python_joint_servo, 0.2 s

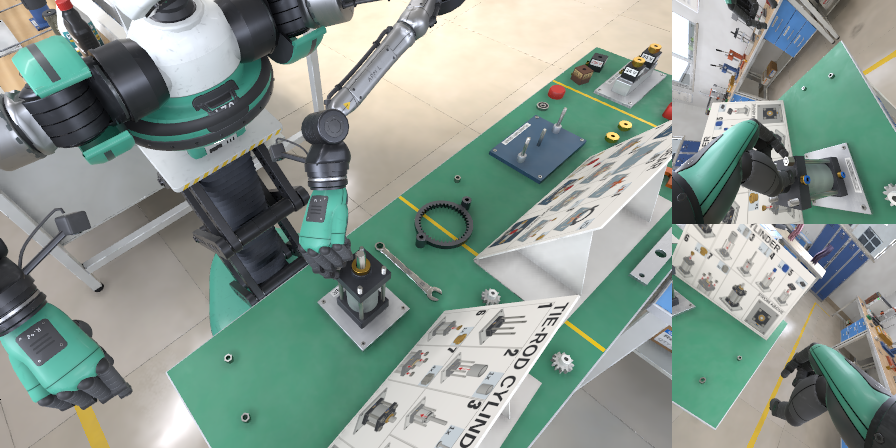R joints 111 102 -92 129 81 -67 25, 417 -365 210, -2 0 -100, 100 8 -2, 21, tips 15 22 124, 15 72 125, 6 43 74, -10 40 67, -22 39 60. L joints 117 33 -111 120 61 -46 28, 462 -24 152, 34 15 -93, -39 92 0, 8, tips 16 -32 124, 15 -64 125, 6 -45 63, -10 -42 56, -22 -41 51. Torso joints 235. Base. Camera 756 -223 733, -50 34 -80, 65 76 -8
right.servo_j([1.939, 1.778, -1.598, 2.255, 1.411, -1.178, 0.433])
right.gripper.move(0.021)
right.move_thumb(0.015, 0.022, 0.124)
right.move_index(0.015, 0.072, 0.125)
right.move_middle(0.006, 0.043, 0.074)
right.move_ring(-0.010, 0.040, 0.067)
right.move_little(-0.022, 0.039, 0.060)
left.servo_j([2.047, 0.579, -1.939, 2.097, 1.068, -0.811, 0.495])
left.gripper.move(0.008)
left.move_thumb(0.016, -0.032, 0.124)
left.move_index(0.015, -0.064, 0.125)
left.move_middle(0.006, -0.045, 0.063)
left.move_ring(-0.010, -0.042, 0.056)
left.move_little(-0.022, -0.041, 0.051)
torso.move(0.235)
base.move(0.000, 0.000, 0.000)

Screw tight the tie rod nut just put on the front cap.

right.servo_j([1.940, 1.779, -1.598, 2.253, 1.413, -1.177, 0.430])
right.move_index(0.015, 0.072, 0.126)
right.move_middle(0.006, 0.044, 0.074)
right.move_little(-0.021, 0.039, 0.059)
left.servo_j([2.030, 0.417, -1.894, 2.068, 0.966, -1.177, 0.989])
left.gripper.move(0.009)
left.move_thumb(0.016, -0.031, 0.124)
left.move_middle(0.006, -0.044, 0.068)
left.move_ring(-0.010, -0.042, 0.059)
left.move_little(-0.022, -0.041, 0.054)
